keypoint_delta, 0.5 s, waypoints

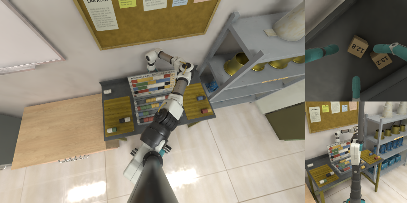R -16 1054 713, 0 100 -1, 55 -1 -83, 70, tips 0 -41 200, 36 21 200, -35 21 199. Base. Head -57 68. Camera 1182, 0 93 37, 100 0 0

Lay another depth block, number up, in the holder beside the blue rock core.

R502533492498499496502500509t500500500i500500499m501500499 B500500500
